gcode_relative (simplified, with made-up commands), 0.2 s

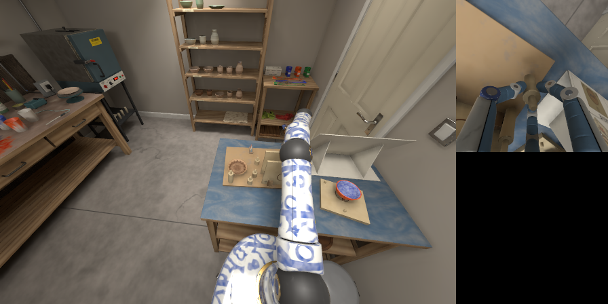R 715 -128 78, 13 -5 -99, 9 -99 6, 23, tips 0 -19 146, 15 8 146, -18 11 146. Base. Camera 21 161 720, 70 9 -71, 12 -99 0

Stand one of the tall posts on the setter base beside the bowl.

G91 G1 X0.0 Y0.0 Z0.0 A0.0 B0.0 C0.0 S7.5
